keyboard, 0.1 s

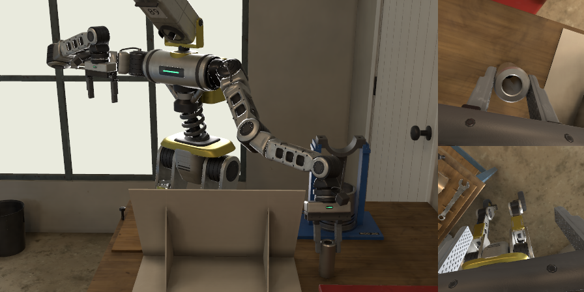R -403 382 1771, 0 100 0, -80 0 60, 110. L 281 658 1204, 1 94 -33, -100 0 -3, 40. Base. Camera 737, 0 30 95, 100 0 0

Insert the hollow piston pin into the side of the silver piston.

L> r1 x10
